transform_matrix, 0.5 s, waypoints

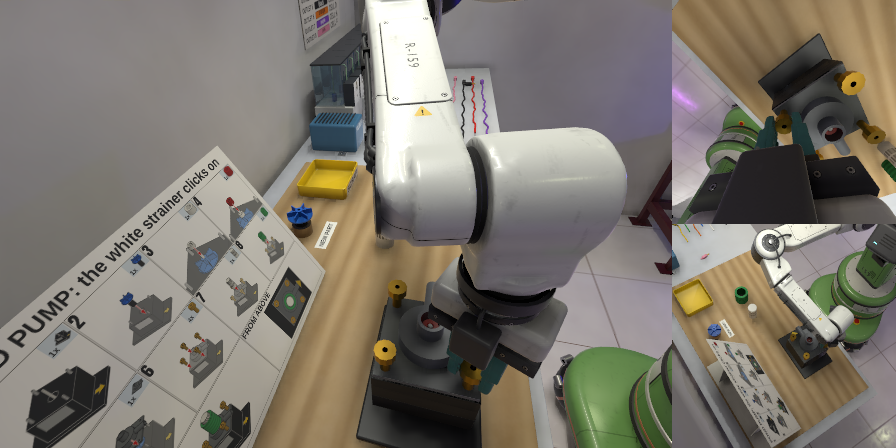R 620 247 140, 0 0 -100, 87 -49 0, 23. Base. Camera 691 446 494, 23 -74 -63, -97 -21 -10
matrix: 0.490 0.872 0.002 0.620 0.872 -0.490 -0.001 0.247 0.000 0.002 -1.000 0.140; gripper: 0.023
base: 0.000 0.000 0.000

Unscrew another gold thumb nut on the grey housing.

matrix: 0.512 0.859 0.001 0.621 0.859 -0.512 -0.001 0.248 0.000 0.002 -1.000 0.140; gripper: 0.038
